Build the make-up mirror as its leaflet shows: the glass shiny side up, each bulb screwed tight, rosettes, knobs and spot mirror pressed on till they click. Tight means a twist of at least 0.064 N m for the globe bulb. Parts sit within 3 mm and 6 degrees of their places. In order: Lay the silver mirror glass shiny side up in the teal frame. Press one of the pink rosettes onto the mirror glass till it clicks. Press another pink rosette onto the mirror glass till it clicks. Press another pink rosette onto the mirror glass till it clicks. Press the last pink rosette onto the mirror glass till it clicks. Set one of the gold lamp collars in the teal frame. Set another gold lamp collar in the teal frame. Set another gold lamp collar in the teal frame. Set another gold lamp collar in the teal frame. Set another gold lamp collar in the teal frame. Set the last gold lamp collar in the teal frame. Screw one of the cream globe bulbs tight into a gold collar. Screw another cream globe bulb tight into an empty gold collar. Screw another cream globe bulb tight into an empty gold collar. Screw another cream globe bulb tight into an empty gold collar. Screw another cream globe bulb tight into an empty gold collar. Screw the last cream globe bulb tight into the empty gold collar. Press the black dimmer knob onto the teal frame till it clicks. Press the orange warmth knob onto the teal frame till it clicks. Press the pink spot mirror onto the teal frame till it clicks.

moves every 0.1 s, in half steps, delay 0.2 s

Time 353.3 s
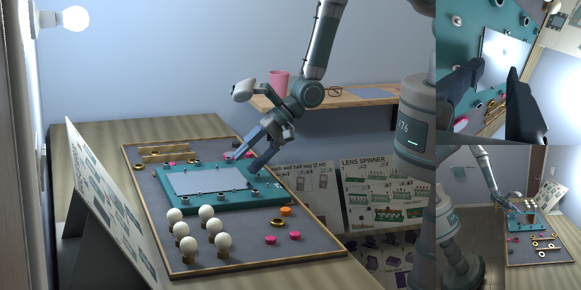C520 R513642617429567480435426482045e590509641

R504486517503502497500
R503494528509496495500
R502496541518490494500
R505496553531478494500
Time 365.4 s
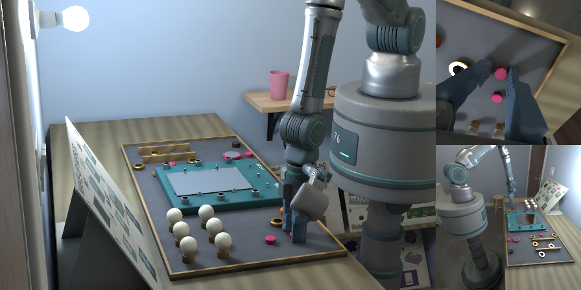C520 R545665545501600496526496404033e565511574

R502502501500500500500
hold
R502500501
R502486501
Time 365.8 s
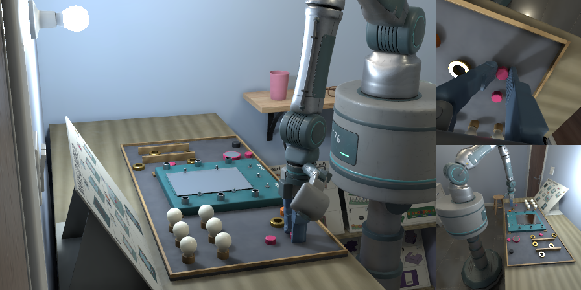C520 R545665545501600496527496404022e565511574

R500468503
R497446513
R487434525
R472442547
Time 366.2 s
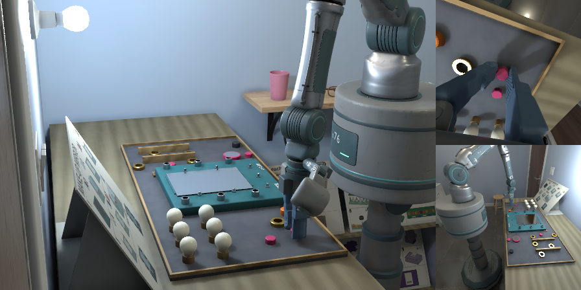C520 R545660545501600496527496404022e566508575

R458458567
R447472580
R442482589
R442492592
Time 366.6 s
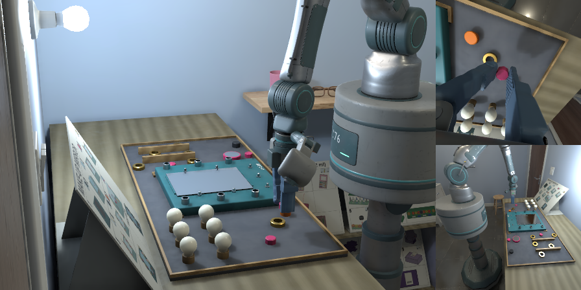C520 R538650556501600496527495404022e564498585

R440498591
R440502591
R443508591
R446514585
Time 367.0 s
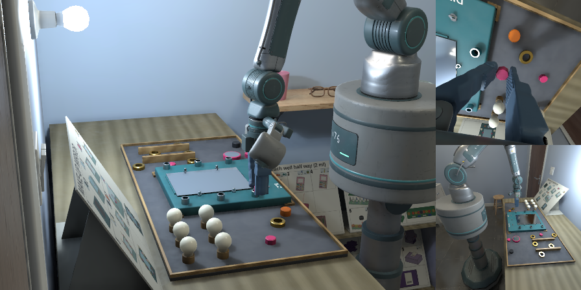C520 R525648575501600495527495404022e555496598

R453518573
R468516551
R484512528
R495504512
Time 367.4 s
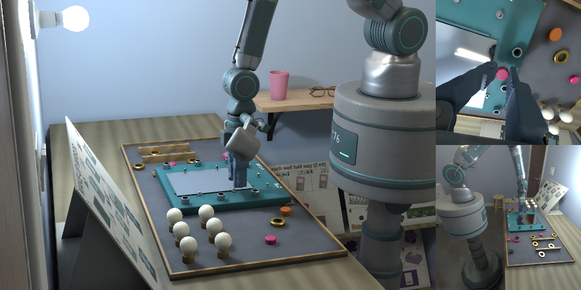C520 R514652592502600495527495404022e546499609

R500500503502500501500
R502498501
hold
hold
